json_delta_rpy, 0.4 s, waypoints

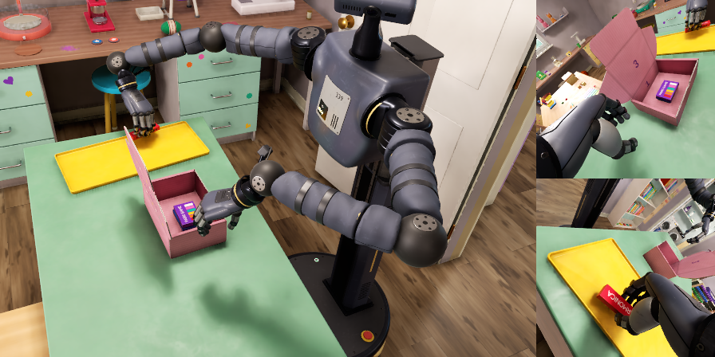R 529 -444 899, 11 6 -99, -41 91 1, 24, tips 16 27 124, 21 67 126, 4 66 125, -13 64 122, -27 63 109. L 489 158 1024, -7 -12 -99, -85 53 0, 37, tips 15 -21 124, 21 -73 125, 4 -73 125, -13 -73 122, -28 -75 109. Base. Camera 780 917 1853, -36 -67 -64, -91 42 7

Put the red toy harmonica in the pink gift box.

{"right": {"position": {"x": -2.1, "y": 30.3, "z": 26.6}, "rotation": {"roll": -0.3, "pitch": 0.0, "yaw": 0.6}, "grip": 0.10, "thumb": {"thumb_x": -2.0, "thumb_y": 12.0, "thumb_z": -3.0}, "index": {"index_x": -0.2, "index_y": -6.1, "index_z": -1.4}, "middle": {"middle_x": 0.1, "middle_y": -2.7, "middle_z": -0.7}, "ring": {"ring_x": 0.6, "ring_y": -2.8, "ring_z": -0.7}, "little": {"little_x": -0.1, "little_y": -0.1, "little_z": 0.0}}, "left": {"position": {"x": 0.5, "y": 0.0, "z": -0.4}, "thumb": {"thumb_x": 0.1, "thumb_y": 0.3, "thumb_z": 0.0}, "index": {"index_x": 0.0, "index_y": 0.7, "index_z": 0.1}, "middle": {"middle_x": 0.0, "middle_y": 0.1, "middle_z": 0.0}, "ring": {"ring_x": 0.0, "ring_y": 0.1, "ring_z": 0.0}, "little": {"little_x": -0.1, "little_y": 0.1, "little_z": 0.0}}, "base": {"forward": -0.1, "left": 0.0, "turn_left": -0.1}}
